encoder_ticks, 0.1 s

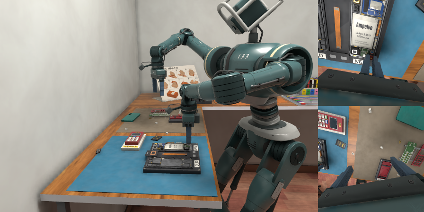R joints -19 121 20 122 -66 73 -141, 362 -324 199, 1 0 -100, 0 -100 0, 110. L joints 86 17 -102 112 -99 80 -111, 340 8 42, 1 0 -100, -46 -89 0, 9. Torso joints 376. Base. Camera 756 898 429, -30 -92 -23, -95 32 -4
1830,3425,2272,3432,1301,2877,440,110,3021,2245,891,3325,918,2955,782,9,376,0,0,2048

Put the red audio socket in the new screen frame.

1830,3425,2272,3432,1301,2877,440,110,3015,2244,885,3322,910,2950,777,7,376,0,0,2048
